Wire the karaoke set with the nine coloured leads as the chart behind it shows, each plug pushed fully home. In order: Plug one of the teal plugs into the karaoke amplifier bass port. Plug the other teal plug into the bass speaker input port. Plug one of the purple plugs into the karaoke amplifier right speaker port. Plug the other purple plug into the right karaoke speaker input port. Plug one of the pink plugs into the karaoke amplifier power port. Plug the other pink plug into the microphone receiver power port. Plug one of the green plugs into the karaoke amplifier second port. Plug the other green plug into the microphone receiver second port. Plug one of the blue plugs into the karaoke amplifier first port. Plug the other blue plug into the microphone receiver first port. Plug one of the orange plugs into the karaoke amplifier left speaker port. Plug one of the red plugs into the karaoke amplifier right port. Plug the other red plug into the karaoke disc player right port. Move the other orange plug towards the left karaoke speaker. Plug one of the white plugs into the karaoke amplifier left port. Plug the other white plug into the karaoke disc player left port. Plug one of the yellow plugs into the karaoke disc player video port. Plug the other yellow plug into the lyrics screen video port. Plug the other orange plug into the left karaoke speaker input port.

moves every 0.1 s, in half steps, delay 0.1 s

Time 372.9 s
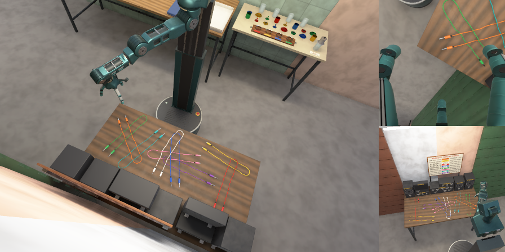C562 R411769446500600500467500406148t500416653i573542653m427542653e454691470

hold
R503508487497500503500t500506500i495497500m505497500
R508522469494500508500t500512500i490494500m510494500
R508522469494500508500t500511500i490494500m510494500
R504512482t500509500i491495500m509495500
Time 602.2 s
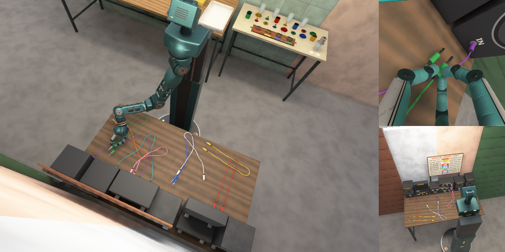C562 R406832383455564438411462525009t500486653i508505650m487508653e477788448

R488512464
R492512473m507496497
R496512482
R496512491
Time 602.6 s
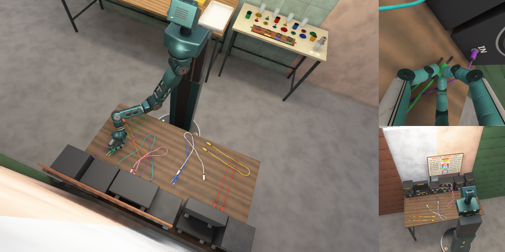C562 R403834375455564438411462525009t500486653i508505650m487508653e473785444

R498512496
R499512498
R500516500t500503499i502501501m505497498
R500516500t500500499i504503502m501499499
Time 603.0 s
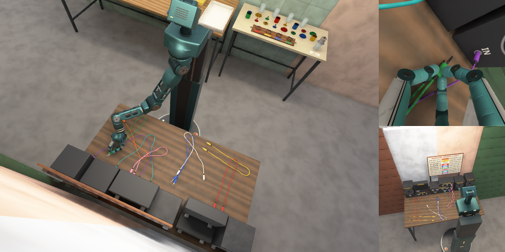C562 R403837374455564438411462525009t500486653i508505650m487508653e472784443

R499516498500502500500t500498500i506503503m499501500
R499514494500502500500t500501500i501500502m501499500
R498506495t500503499i498499499m504498498
Rt500506497i492496496m508496496
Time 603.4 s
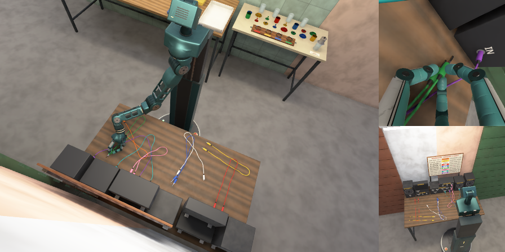C562 R402839373454563438412461526014t500485653i514508653m487508653e471784443

Rt500506497i491495495m509495495
Rt500506497i490494495m509495495
R502498499t500507497i489494494m510494495
R502490499i488493494m511494495
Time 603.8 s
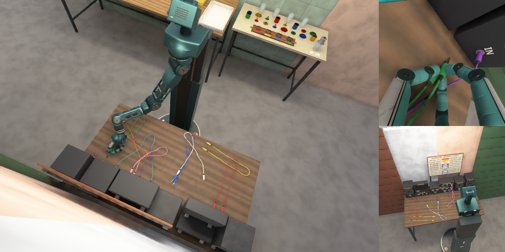C562 R402839373454563438412461526011t500487651i513507652m489507652e471784443

R500480500t500507497m511494494
R500472500
R500470500
R500472500
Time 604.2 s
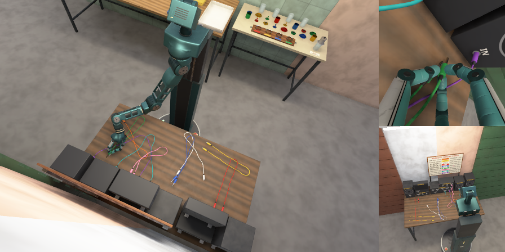C562 R402835373454563438412461526010t500487651i512507652m489506652e472784443

R500482500
hold
hold
hold
